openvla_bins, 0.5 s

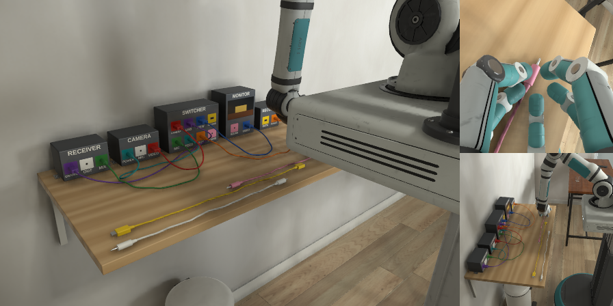R 283 -27 1082, 58 43 69, 44 55 -71, 26, tips 0 -21 147, 20 -7 147, 12 17 146, -13 17 146, -20 -6 147. Base. Camera 1336, 1 -93 -38

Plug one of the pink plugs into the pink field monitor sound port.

130 137 135 128 128 128 27 128 132 128 124 130 128 126 125 128 131 125 128 133 130 128 128 128 128
